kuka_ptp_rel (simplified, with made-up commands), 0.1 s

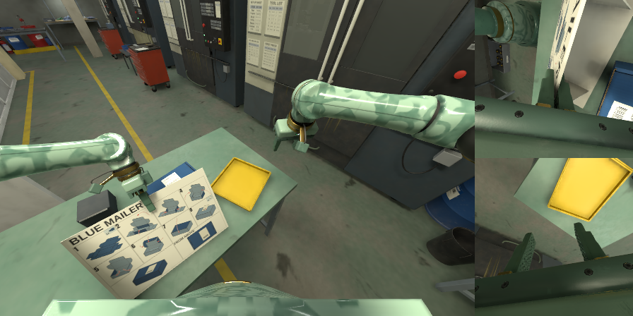R joints 93 38 -94 101 104 -93 85, 511 -166 354, 29 3 -96, -12 99 -1, 60. L joints 89 59 -115 98 141 -87 2, 345 282 237, -39 -31 -87, 69 53 -50, 3. Torso joints 532. Base. Head 0 46. Camera 101 0 721, 69 0 -72, 0 -100 0

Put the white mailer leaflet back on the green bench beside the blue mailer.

R: PTP_REL {A1 -0.04, A2 -0.02, A3 0.01, A4 -0.11, A5 0.00, A6 0.03, A7 -0.11}
L: PTP_REL {A1 -0.29, A2 -0.25, A3 0.01, A4 -0.30, A5 -0.06, A6 0.17, A7 -0.14}
L: GRIP(39.8)
